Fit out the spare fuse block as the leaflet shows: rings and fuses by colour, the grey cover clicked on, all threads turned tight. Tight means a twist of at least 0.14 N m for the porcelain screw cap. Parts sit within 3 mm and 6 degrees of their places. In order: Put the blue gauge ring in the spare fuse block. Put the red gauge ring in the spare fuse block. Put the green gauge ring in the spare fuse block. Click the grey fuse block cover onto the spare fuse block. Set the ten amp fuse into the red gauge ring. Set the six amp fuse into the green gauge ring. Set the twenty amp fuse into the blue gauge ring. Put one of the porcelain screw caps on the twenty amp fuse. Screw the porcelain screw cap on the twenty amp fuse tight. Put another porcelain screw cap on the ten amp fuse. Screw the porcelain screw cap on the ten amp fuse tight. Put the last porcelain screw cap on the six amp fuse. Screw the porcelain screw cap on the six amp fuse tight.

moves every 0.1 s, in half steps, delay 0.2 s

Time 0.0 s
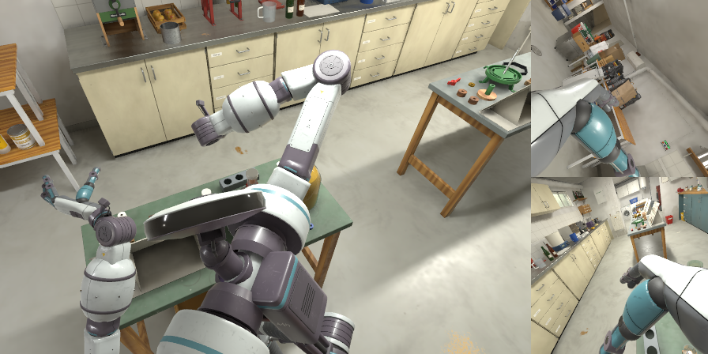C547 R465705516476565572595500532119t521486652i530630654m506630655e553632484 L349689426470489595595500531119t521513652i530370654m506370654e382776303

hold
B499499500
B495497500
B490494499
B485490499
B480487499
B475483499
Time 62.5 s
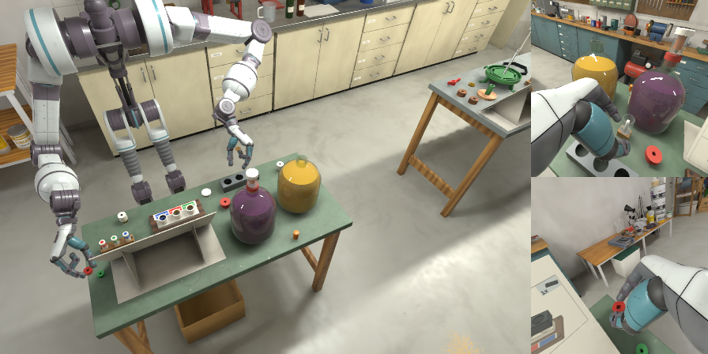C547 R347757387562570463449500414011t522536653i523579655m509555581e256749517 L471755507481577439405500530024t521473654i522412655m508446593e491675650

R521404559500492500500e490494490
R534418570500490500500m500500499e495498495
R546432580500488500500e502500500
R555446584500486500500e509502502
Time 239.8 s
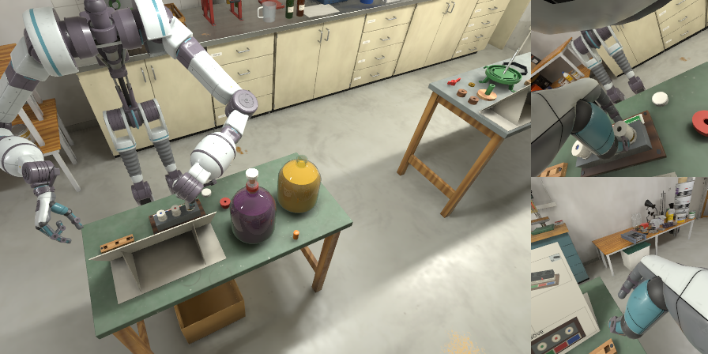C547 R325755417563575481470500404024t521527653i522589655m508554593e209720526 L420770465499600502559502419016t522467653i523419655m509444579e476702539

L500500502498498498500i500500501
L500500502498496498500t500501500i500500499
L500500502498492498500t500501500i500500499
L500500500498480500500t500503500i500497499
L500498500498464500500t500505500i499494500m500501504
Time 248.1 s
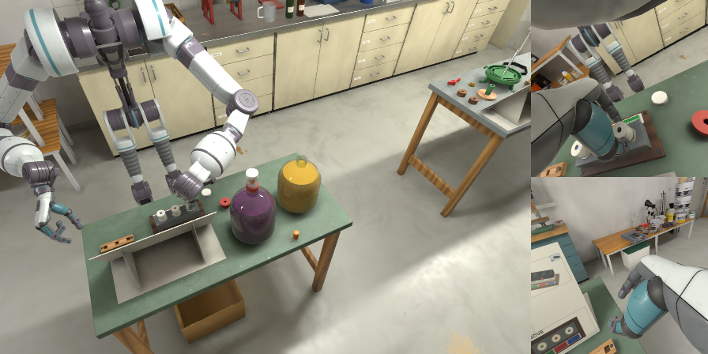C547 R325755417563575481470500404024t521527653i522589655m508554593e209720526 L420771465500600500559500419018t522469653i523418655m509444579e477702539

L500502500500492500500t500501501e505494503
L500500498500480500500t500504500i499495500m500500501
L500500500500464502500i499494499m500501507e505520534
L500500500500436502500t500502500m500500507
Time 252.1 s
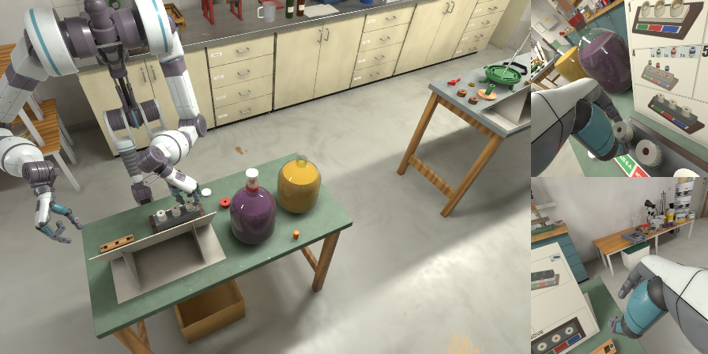C547 R325755417563575481470500404024t521527653i522589655m508554593e209720526 L421771465500600501400500507019t521471653i523418655m509445593e411756573

L500500500500512500500t501483496i502515495
L500500500500522500500m500500496
L500500500500550500500t501483496i502516496m500500496
L502500498500580500500m500500496
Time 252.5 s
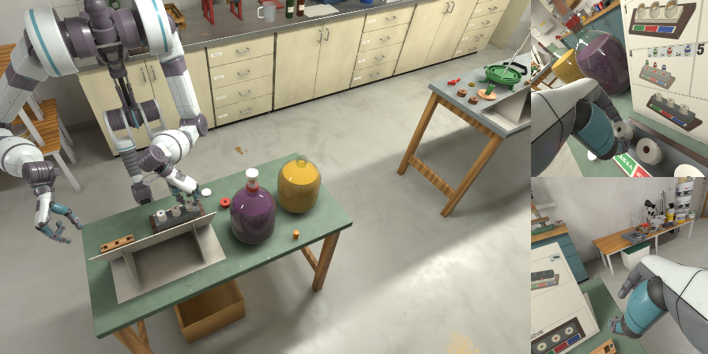C547 R325755417563575481470500404024t521527653i522589655m508554593e209720526 L421771465500600501401500514015t522468653i523419654m509446589e412756574

L502500500498600500500m500500496e621472576
L502500500498606502500m500500496
L500500500498606502500e641444563
L500500498499606504500i503516495m500500496
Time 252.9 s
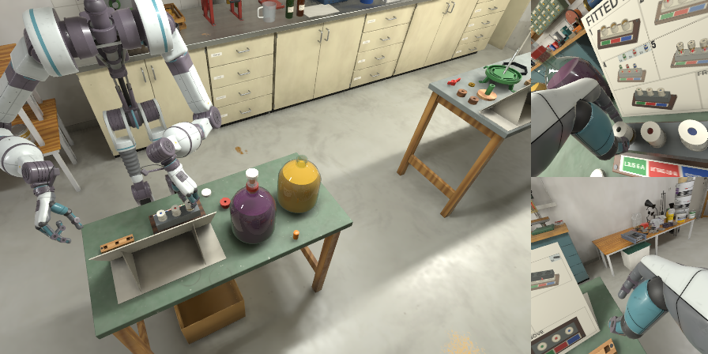C547 R325755417563575481471500404024t521527653i522589655m508554593e209720526 L421771465502600501430501572015t522468653i523419655m509446583e435751588

L500500498501606504500
L500500500501606506500
L500500500499604506500m500499499
L500500500499600506500
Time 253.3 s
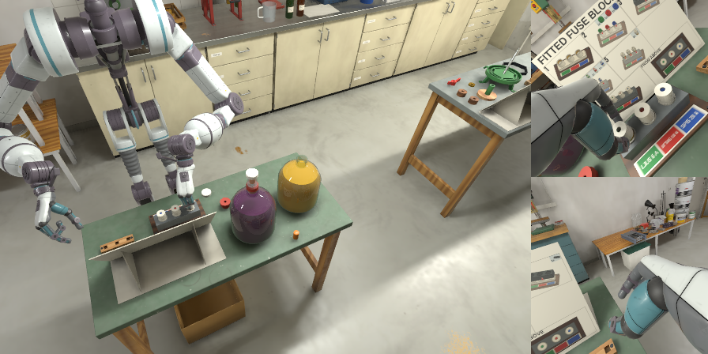C547 R325755417563575481470500404024t521527653i522589655m508554593e209720526 L420771465503600501498499600015t521468653i524419655m509446579e462736594

L500500500501596506500
L500500500503596505500
L500500500503596503500
L500498500503596503500
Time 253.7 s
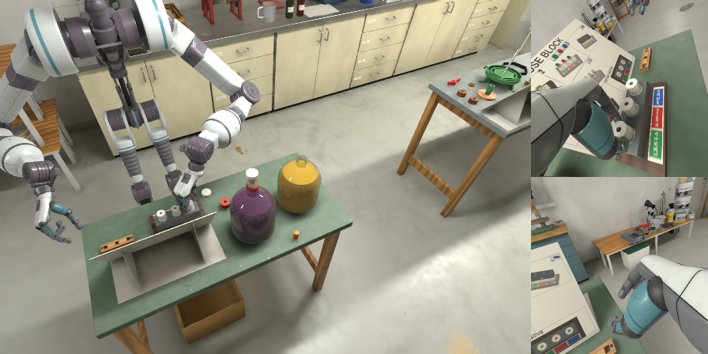C547 R325755417563575481470500404024t521527653i522589655m508554593e209720526 L420771465502600500562498578015t521467653i524419655m509445579e479720588

L500498500503598503500
L500500500503600503500
L500500500504604501500
L498500500504606499500
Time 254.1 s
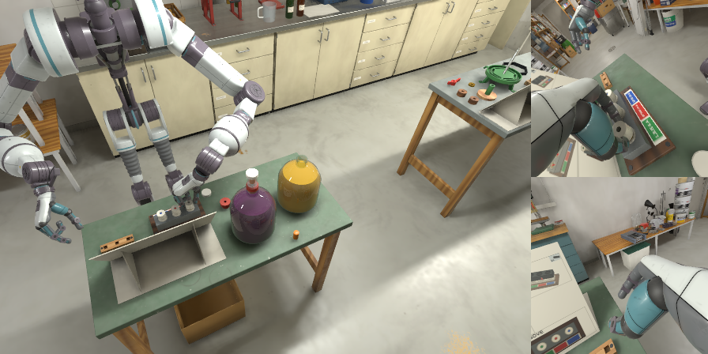C547 R325755417563575481470500404024t521527653i522589655m508554593e209720526 L420771465501600499595499530015t521467653i524419655m509445579e482715577

L498500500504606499500
L500498500504606499500
L500498500503602497500
L498498500503578497500e483464420
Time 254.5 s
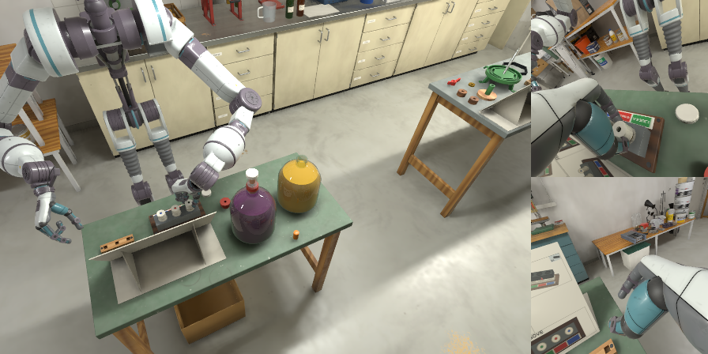C547 R325755417563575481470500404024t521527653i522589655m508554593e209720526 L420772465500600499591500458015t521467653i524419655m509445579e479711557

L498498500503552497500e495458442
L500498500503526497500
hold
hold
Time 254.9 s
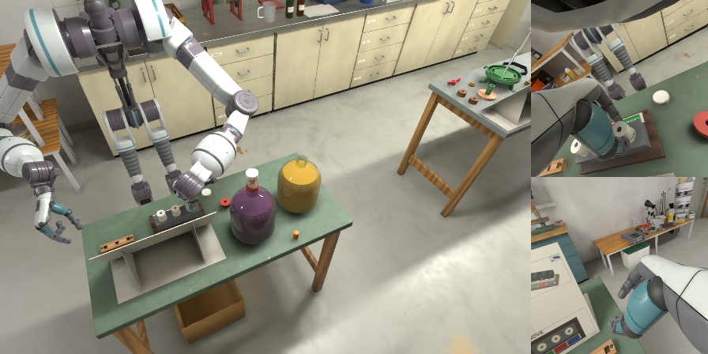C547 R325755417563575481470500404024t521527653i522589655m508554593e209720526 L420771465500600500559500419015t522467653i524419655m509445579e476704540

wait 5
Lt501488497i501512497
Lt500497499i500503499
Lt500501500i500499500
L502498500500498500500
L500498500500496500500
L500500502500492500500t500501500i500499500
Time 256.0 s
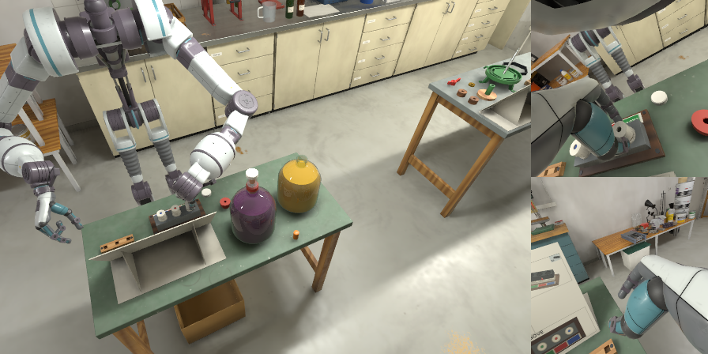C547 R325755417563575481470500404024t521527653i522589655m508554593e209720526 L420771465501600501559500419017t522469653i523418655m509445579e475704540

L500500500500480500500t500503500i500497500
L500500500500464500500t500504500i500496500
L500500500498436500500m500500502
L500500500498412500500t500501500i499498500m500501507e532516581
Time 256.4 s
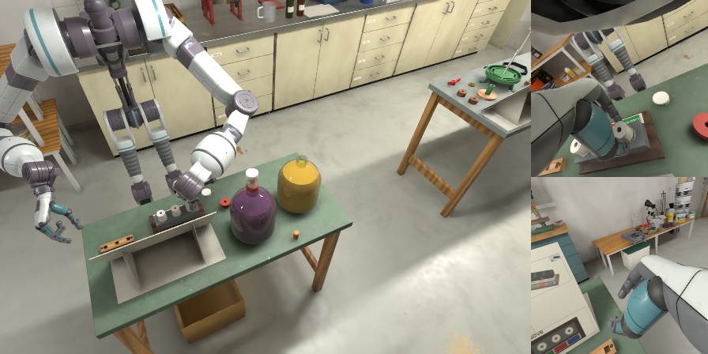C547 R325755417563575481470500404024t521527653i522589655m508554593e209720526 L420771465501600501567500426021t521471653i523415655m509445579e476705543

L502500502498398500500m500502509
L502500502498394502500t500499500m500501509
L502500502497394503500m500500507
L502500500496396501500m500500503
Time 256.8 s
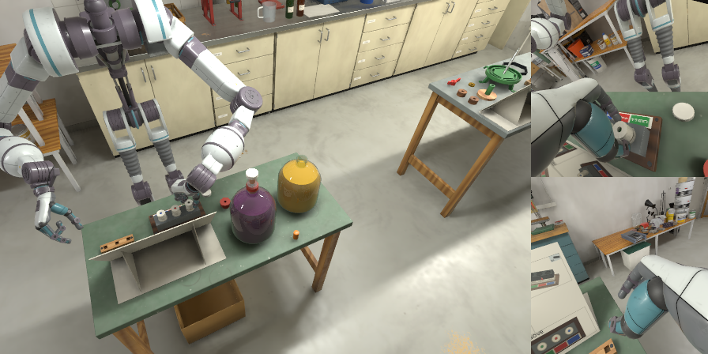C547 R325755417563575481471500404024t521527653i522589655m508554593e209720526 L420771465502600501598498478023t521473653i522412655m509447587e482708560

L500498500496402501500m500499502
L500500500496406501500
L500500500494410501500
L500500500494412501500m500500501
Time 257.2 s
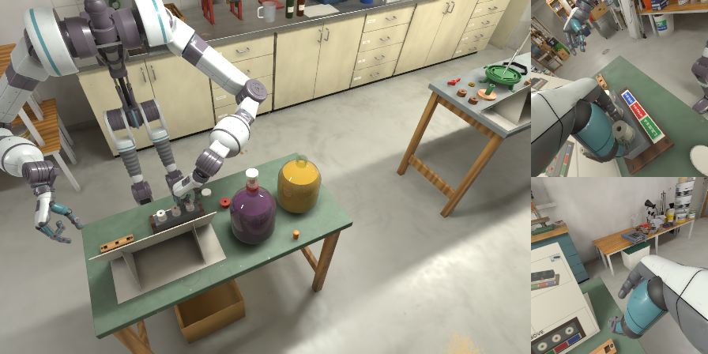C547 R325755417563575481471500404024t521527653i522589655m508554593e209720526 L420771465501600502588498547023t521472653i522412655m509446592e486711578

L500500500496412501500
L498500500496410499500
L498500500498408498500
L498500500498404498500
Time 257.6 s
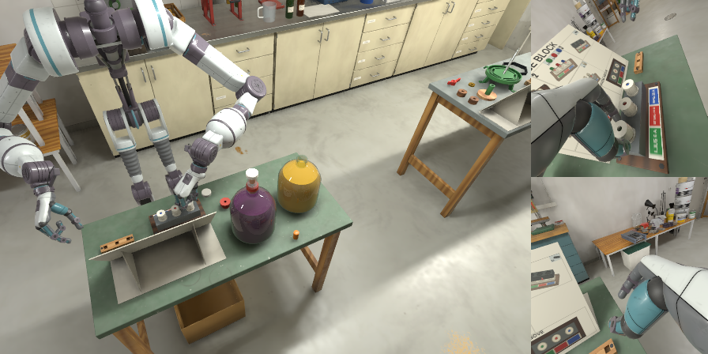C547 R325755417563575481471500404024t521527653i522589655m508554593e209720526 L421771465500600502550498586023t521472653i522412655m509446593e483715588

L500500500497398497500
L500500500499394494500
L500498500499394494500
L500500500499394496500e371580452
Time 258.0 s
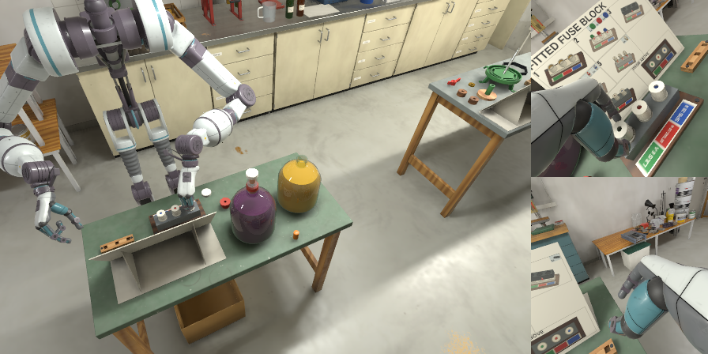C547 R325755417563575481471500404024t521527653i522589655m508554593e209720526 L421771465499600501476499597023t521472653i522412655m509446593e462736592

L498502500501394496500
L498500500501394496500
L496498499503400495500
L496500499503420495500e380530436
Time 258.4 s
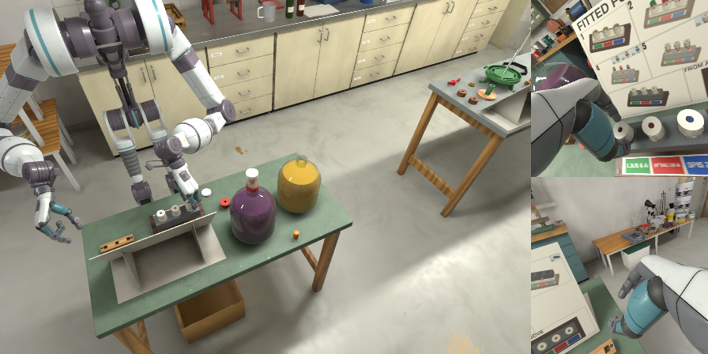C547 R325755417563575481470500404024t521527653i522589655m508554593e209720526 L421771465498600500422499563023t521472653i522412655m509446593e443747586

L496500499503446495500e369528461
L498502502503472495500e402520483
hold
hold
